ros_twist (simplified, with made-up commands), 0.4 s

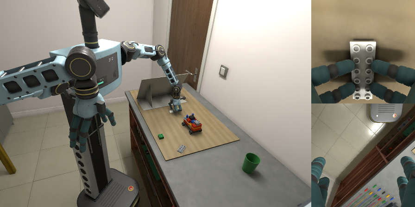R 350 -320 1335, 0 0 -100, 0 100 0, 112, tips 19 -66 131, 19 66 131, -19 66 131, -19 -66 131. L 311 545 880, 0 0 -100, 80 -61 0, 20, tips 18 18 108, 19 -19 108, -19 -19 108, -19 18 108. Base. Camera 690 -602 1702, -37 76 -53, 89 46 4

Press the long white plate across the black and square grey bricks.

right_twist: {linear: {x: 0.000, y: 0.000, z: 0.000}, angular: {x: 0.00, y: 0.00, z: 0.00}}
right_gripper: {position: 0.112}
right_thumb: {thumb_x: 0.000, thumb_y: 0.000, thumb_z: 0.000}
right_index: {index_x: 0.000, index_y: 0.000, index_z: 0.000}
right_middle: {middle_x: 0.000, middle_y: 0.000, middle_z: 0.000}
right_ring: {ring_x: 0.000, ring_y: 0.000, ring_z: 0.000}
left_twist: {linear: {x: 0.006, y: -0.003, z: 0.107}, angular: {x: 0.00, y: 0.00, z: 0.26}}
left_gripper: {position: 0.005}
left_thumb: {thumb_x: 0.000, thumb_y: 0.000, thumb_z: 0.000}
left_index: {index_x: 0.000, index_y: 0.000, index_z: 0.000}
left_middle: {middle_x: 0.000, middle_y: 0.000, middle_z: 0.000}
left_ring: {ring_x: 0.000, ring_y: 0.000, ring_z: 0.000}
cmd_vel: {linear: {x: 0.000, y: 0.000}, angular: {z: 0.000}}
